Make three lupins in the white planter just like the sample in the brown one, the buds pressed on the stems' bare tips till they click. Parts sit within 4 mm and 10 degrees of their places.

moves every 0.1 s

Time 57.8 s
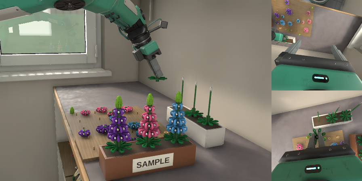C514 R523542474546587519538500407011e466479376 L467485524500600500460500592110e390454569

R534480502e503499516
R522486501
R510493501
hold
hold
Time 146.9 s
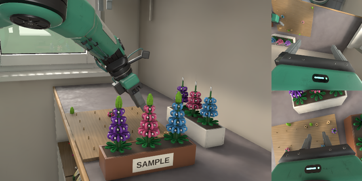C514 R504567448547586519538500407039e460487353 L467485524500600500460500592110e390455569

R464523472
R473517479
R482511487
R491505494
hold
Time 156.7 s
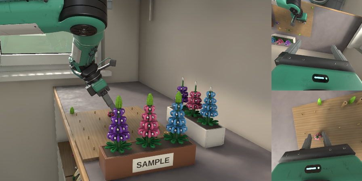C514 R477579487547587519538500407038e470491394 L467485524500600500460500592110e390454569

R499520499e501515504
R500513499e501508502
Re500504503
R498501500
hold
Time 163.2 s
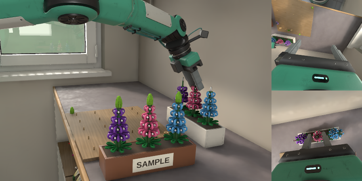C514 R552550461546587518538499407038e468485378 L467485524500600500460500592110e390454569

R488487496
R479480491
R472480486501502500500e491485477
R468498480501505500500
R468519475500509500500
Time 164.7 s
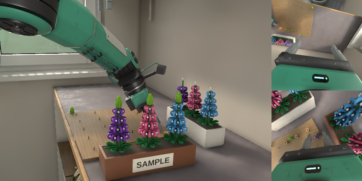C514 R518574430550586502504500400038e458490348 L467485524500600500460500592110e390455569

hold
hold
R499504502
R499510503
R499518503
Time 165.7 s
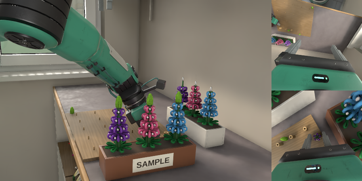C514 R518585431550587502504500400038e460495351 L467485524500600500460500592110e390455569

hold
R499498500499500500462
hold
hold
hold
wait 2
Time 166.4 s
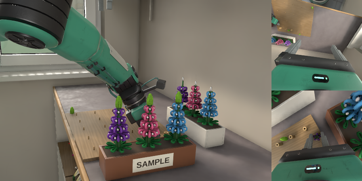C514 R518585430550587502504499400028e460495352 L467485524500600500460500592110e390455569

R498492501e501493503
R499483502e500491501
R501473505e499490499
R503467510500498500500e501488504
R509465522500496500500e506485515
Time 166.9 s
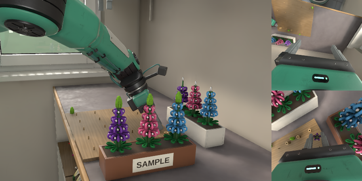C514 R519574433550587503506500400028e459490351 L467485524500600500460500592110e390454569

R514465534500493500500e510485524
R517466541500491500500e512488529
R518467541500491500500e511488530
R518466540500491500500e510487531
R517465540500491500500
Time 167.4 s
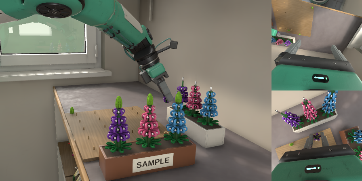C514 R528557454548587510521499402028e464482365 L467485524500600500460500592110e390455569

R517466539500491500500
R517467539500491500500
R517468538500492499500
R515470536500492499500
R511477527500494499500
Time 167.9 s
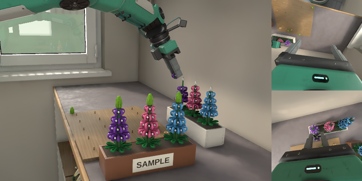C514 R537541474546587517536499407028e467478381 L467485524500600500460500592110e390454569

R507484517500496500500
R503491507
R500496502
hold
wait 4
R499500499
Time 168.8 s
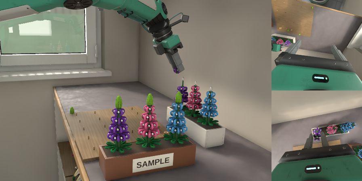C514 R538539477546587518538499407028e468478385 L467485524500600500460500592110e390454569

hold
hold
hold
R506499503
R514499506
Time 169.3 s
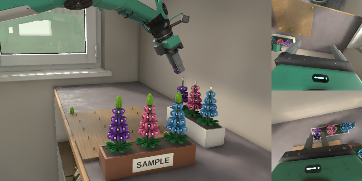C514 R539539477546587518538499407028e468478386 L467485524500600500460500592110e390454569

R514501506500500499500
R510502504
R504503502
R500504500
R499506500
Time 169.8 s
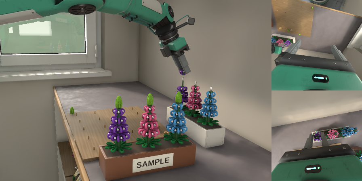C514 R544541479547587518538499407028e469480390 L467485524500600500460500592110e390454569

R499507500
R499510500
R498512500
R498514500
R498513500e501506504
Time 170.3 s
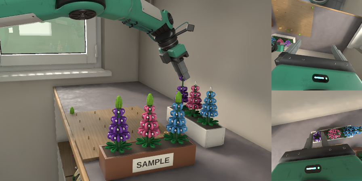C514 R544547479547587518538499407028e469483390 L467485524500600500460500592110e390454569

R498510500e501504505
R498506501500500500510
hold
R499501500
hold
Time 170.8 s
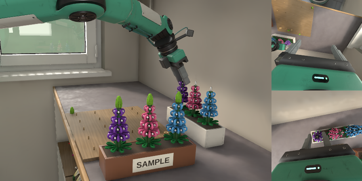C514 R544550479546587518538499407038e469484391 L467485524500600500460500592110e390454569

hold
hold
R493492498
R486485496500500500492
R476480496
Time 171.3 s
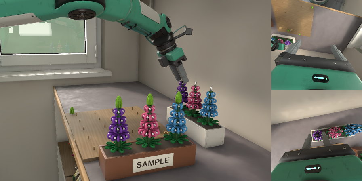C514 R542548478546587518538499407030e469482389 L467485524500600500460500592110e390454569

R469484498
R467505508
R469530518500500500500
R470545525e505515519
R471546525e505516522
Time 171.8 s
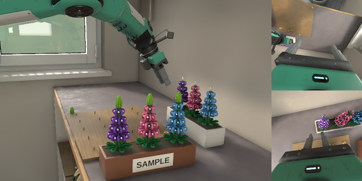C514 R526555483547587518538499407030e469482388 L467485524500600500460500592110e390455569

R470543524
R471539522501500500500
R477531517
R486521511
R493509505
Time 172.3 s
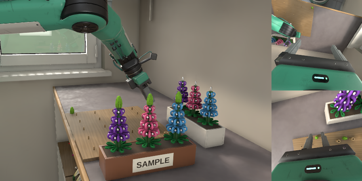C514 R514573493546587519537500407030e470490397 L467485524500600500460500592110e390454569

hold
hold
R499499500
hold
R498505501
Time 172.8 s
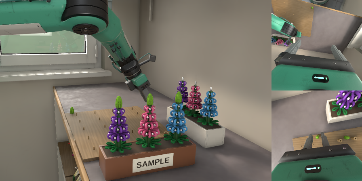C514 R513574493546587519537500407030e470491398 L467485524500600500460500592110e390454569

R497510501
R497518500
R498521500e501512509
R499519500
R499511500
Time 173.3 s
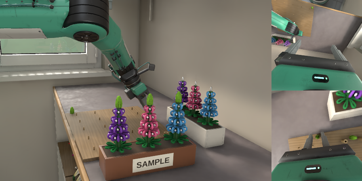C514 R513584493546587519537500407030e471495400 L467485524500600500460500592110e390454569

R499506499
hold
R499499500
R499499500500499500470
hold
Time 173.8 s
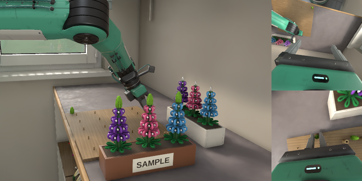C514 R513585493546587519538500408016e471496400 L467485524500600500460500592110e390454569

hold
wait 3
R499491500
R499482499
R502472494
R507468487
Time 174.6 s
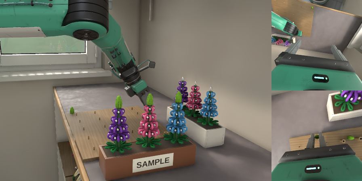C514 R513579492546587519538500408016e470493398 L467485524500600500460500592110e390454569

R517467476e498483481
R524470465
R527472460
R527472460
R528473461
